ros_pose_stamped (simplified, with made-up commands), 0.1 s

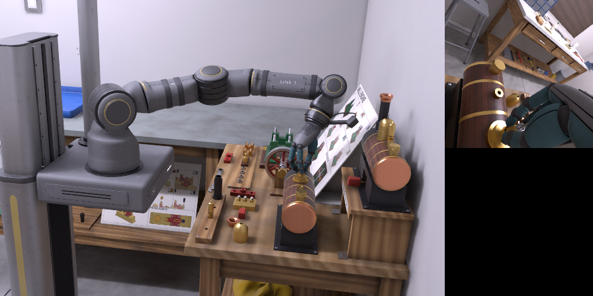R 542 28 157, 0 0 -100, -67 -74 0, 5, tips 13 28 105, 20 46 105, 1 45 105. Base. Camera 505 -1173 636, -13 93 -34, 99 15 4
pose: {position: {x: 0.5419, y: 0.0283, z: 0.1570}, orientation: {x: 0.933, y: -0.359, z: -0.001, w: 0.000}}
gripper: {position: 0.0050}
thumb: {thumb_x: 0.0134, thumb_y: 0.0280, thumb_z: 0.1045}
index: {index_x: 0.0196, index_y: 0.0462, index_z: 0.1053}
middle: {middle_x: 0.0015, middle_y: 0.0450, middle_z: 0.1051}
base: {forward: 0.0000, left: 0.0000, turn_left: 0.000}

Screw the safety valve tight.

pose: {position: {x: 0.5423, y: 0.0288, z: 0.1568}, orientation: {x: 0.995, y: -0.104, z: -0.001, w: 0.001}}
gripper: {position: 0.0079}
thumb: {thumb_x: 0.0134, thumb_y: 0.0266, thumb_z: 0.1040}
index: {index_x: 0.0191, index_y: 0.0487, index_z: 0.1048}
middle: {middle_x: 0.0000, middle_y: 0.0470, middle_z: 0.1047}
